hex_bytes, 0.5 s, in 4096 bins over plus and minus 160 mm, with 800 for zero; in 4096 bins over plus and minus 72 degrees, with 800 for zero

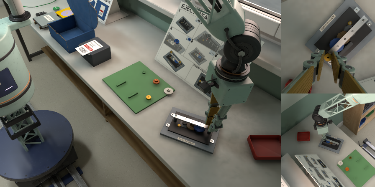R 250 677 504, 0 100 0, -18 0 98, 20. Camera 757, 0 72 69, 100 0 0

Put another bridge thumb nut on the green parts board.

8017FD7FE80C7FC310EAE
